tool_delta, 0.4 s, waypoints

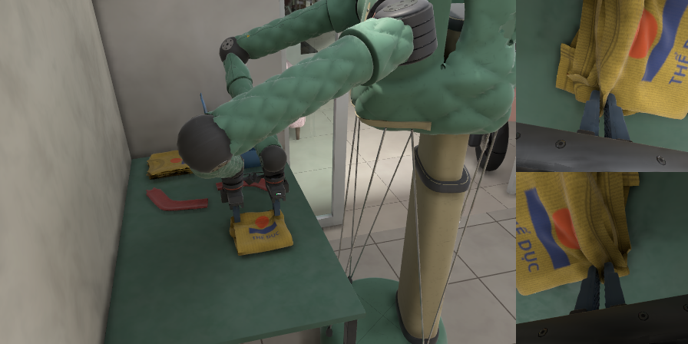R 5 868 1214, 0 100 0, -19 0 98, 8. L -133 867 1186, 0 100 0, 19 0 -98, 8. Base. Camera 923, -3 50 86, 100 7 0

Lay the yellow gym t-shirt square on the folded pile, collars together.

R500500498501500501496 L500500498500500500498 B500500500
